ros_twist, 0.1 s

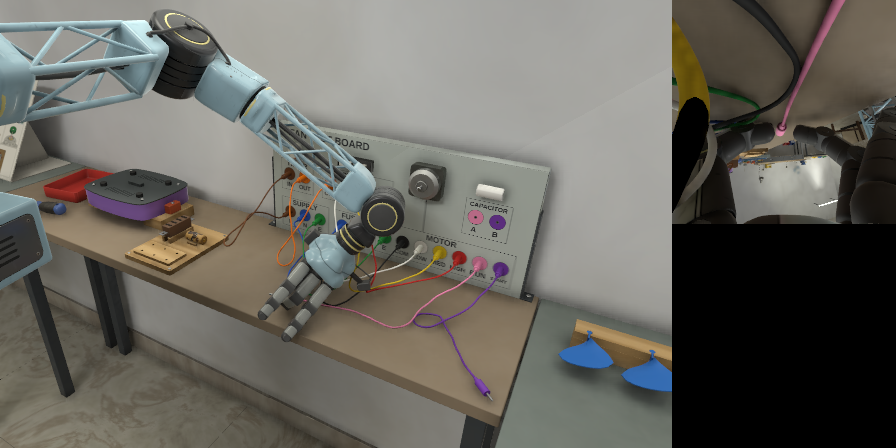R 574 -226 10, -22 64 -74, -97 -20 12, 22, tips 0 -24 158, 30 123 159, 0 22 160, -30 125 157. Camera -171 -590 601, 84 29 -45, 34 -94 2

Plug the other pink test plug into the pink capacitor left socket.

twist: {linear: {x: 0.001, y: 0.003, z: -0.018}, angular: {x: 0.00, y: 0.00, z: 0.00}}
gripper: {position: 0.021}
thumb: {thumb_x: 0.000, thumb_y: 0.000, thumb_z: 0.000}
index: {index_x: 0.000, index_y: 0.000, index_z: 0.000}
middle: {middle_x: 0.000, middle_y: 0.000, middle_z: 0.000}
ring: {ring_x: 0.000, ring_y: 0.000, ring_z: 0.000}
